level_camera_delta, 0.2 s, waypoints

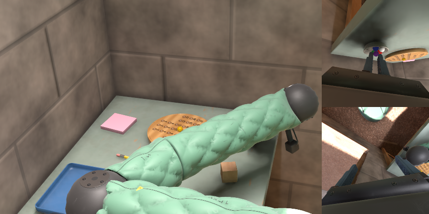R 457 415 883, 0 100 0, -90 0 -44, 110. L 190 667 978, -40 70 60, -91 -22 -34, 14. Camera 702, -3 51 86, 100 6 0

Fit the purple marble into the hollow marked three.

R500500500500500500500 L487466510499500500486
